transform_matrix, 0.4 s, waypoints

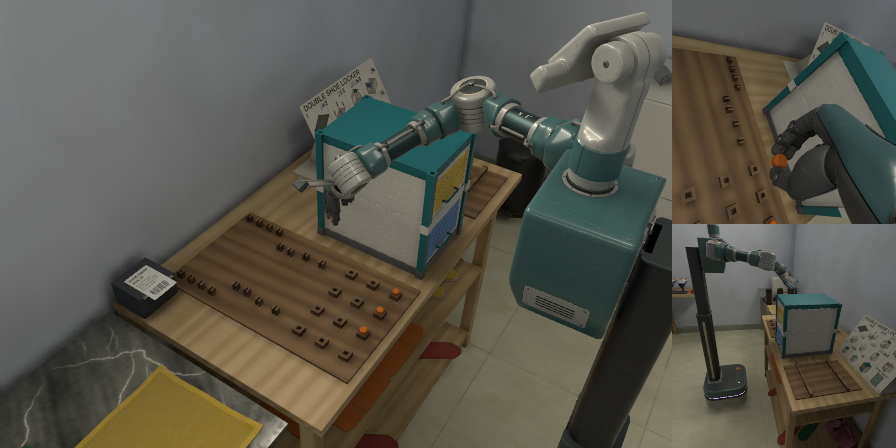R 596 -116 1057, 0 0 -100, 69 -72 0, 13, tips 14 33 124, 24 59 126, 6 62 125, -10 42 58, -22 41 53. Base. Camera -49 857 2010, 42 -64 -64, -83 -55 0
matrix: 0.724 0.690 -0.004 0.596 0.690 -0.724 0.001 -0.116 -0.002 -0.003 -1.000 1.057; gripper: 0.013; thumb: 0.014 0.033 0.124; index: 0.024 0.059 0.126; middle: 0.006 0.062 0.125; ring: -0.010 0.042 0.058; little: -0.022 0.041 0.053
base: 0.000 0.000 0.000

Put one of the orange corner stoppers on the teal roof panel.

matrix: 0.724 0.690 -0.001 0.691 0.690 -0.724 -0.004 -0.223 -0.003 0.003 -1.000 1.146; gripper: 0.000; thumb: 0.016 0.039 0.123; index: 0.023 0.054 0.124; middle: 0.006 0.061 0.124; ring: -0.011 0.042 0.057; little: -0.021 0.041 0.053
